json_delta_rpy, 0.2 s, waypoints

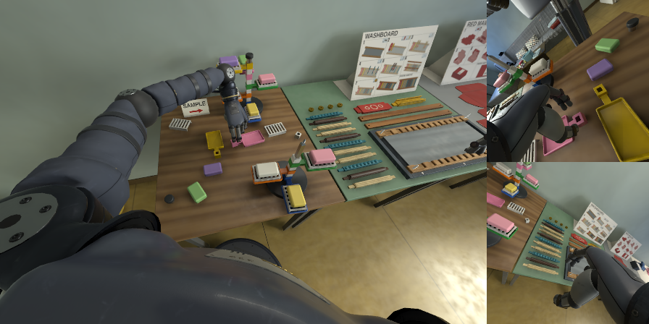R 429 -400 1100, 0 0 -100, 97 25 0, 70, tips 15 4 125, 23 89 126, 6 89 125, -10 40 66, -22 39 59. L 543 204 866, 0 0 -100, 78 63 0, 38, tips 15 -21 124, 23 -73 125, 6 -73 125, -10 -40 66, -21 -39 59. Base. Head 18 57. Camera 116 21 1376, 51 17 -84, 31 -95 0

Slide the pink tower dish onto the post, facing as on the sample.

{"right": {"position": {"x": 0.0, "y": -0.1, "z": -0.2}, "index": {"index_x": 0.0, "index_y": 0.2, "index_z": 0.0}, "middle": {"middle_x": 0.0, "middle_y": -0.6, "middle_z": 0.0}, "ring": {"ring_x": 0.0, "ring_y": 0.2, "ring_z": -0.2}, "little": {"little_x": 0.2, "little_y": 0.0, "little_z": 0.1}}, "left": {"position": {"x": 0.9, "y": -0.9, "z": -12.1}, "rotation": {"roll": 0.0, "pitch": 0.0, "yaw": 0.1}, "grip": 0.40, "thumb": {"thumb_x": 0.1, "thumb_y": 0.3, "thumb_z": 0.1}, "index": {"index_x": 0.0, "index_y": -0.2, "index_z": 0.0}, "middle": {"middle_x": 0.0, "middle_y": -0.2, "middle_z": 0.1}, "ring": {"ring_x": 0.2, "ring_y": -0.1, "ring_z": -0.1}, "little": {"little_x": 0.5, "little_y": 0.0, "little_z": -0.8}}, "base": {"forward": -0.2, "left": 0.0, "turn_left": 0.0}}
